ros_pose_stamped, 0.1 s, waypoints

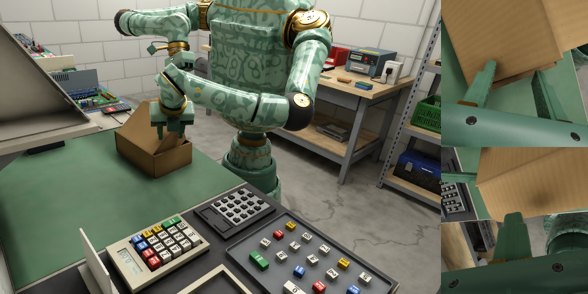R 373 11 197, 22 40 -89, -1 -91 -41, 0. L 469 97 119, -22 -45 -86, -89 45 -1, 46. Base. Camera 889 765 504, -60 -65 -47, -75 66 5
right_pose: {position: {x: 0.3731, y: 0.0105, z: 0.1966}, orientation: {x: -0.972, y: 0.030, z: -0.106, w: 0.208}}
right_gripper: {position: 0.0000}
left_pose: {position: {x: 0.4690, y: 0.0969, z: 0.1193}, orientation: {x: 0.505, y: -0.823, z: 0.140, w: 0.220}}
left_gripper: {position: 0.0457}
base: {forward: 0.0000, left: 0.0000, turn_left: 0.000}

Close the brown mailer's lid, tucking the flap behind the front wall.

right_pose: {position: {x: 0.3733, y: 0.0086, z: 0.1966}, orientation: {x: -0.970, y: 0.029, z: -0.107, w: 0.215}}
right_gripper: {position: 0.0007}
left_pose: {position: {x: 0.4692, y: 0.0970, z: 0.1179}, orientation: {x: 0.506, y: -0.822, z: 0.137, w: 0.221}}
left_gripper: {position: 0.0452}
base: {forward: 0.0001, left: 0.0001, turn_left: 0.001}
